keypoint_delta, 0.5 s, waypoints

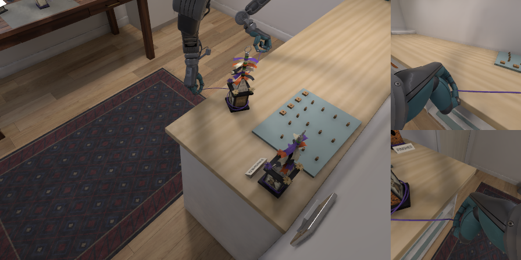R 34 820 881, 44 90 2, -48 26 -84, 0, tips 18 39 106, 20 49 107, 7 45 63, -11 43 56. L 376 787 1150, 8 79 -61, -100 6 -6, 0, tips 17 -39 105, 20 -48 107, 7 -45 63, -10 -43 56. Base. Camera 1612, 1 79 62, 100 -1 0

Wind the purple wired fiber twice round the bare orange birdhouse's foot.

R494486433483508516499502510t501508496i502492494m500500500r500500500 L522509484532491492531487495t501492496i501507495r500500500 B500500500
